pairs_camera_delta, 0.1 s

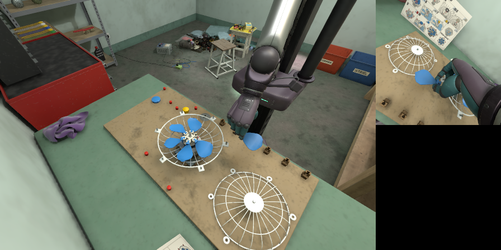R 186 33 574, 10 68 73, -58 64 -51, 4, tips 15 32 124, 16 58 125, 7 44 63, -10 43 56, -22 42 51. Base. Camera 626, -3 -65 -76

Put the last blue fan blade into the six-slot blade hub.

position x=-14 y=-4 z=+4 rotation rx=-0.1 ry=-3.9 rz=-4.5 grip=-4 thumb thumb_x=+1 thumb_y=+4 thumb_z=-1 index index_x=+0 index_y=-3 index_z=-1 middle middle_x=+0 middle_y=+0 middle_z=+3 ring ring_x=+0 ring_y=-1 ring_z=+2 little little_x=+0 little_y=-1 little_z=+2 | base forward=+0 left=+0 turn_left=+0.0
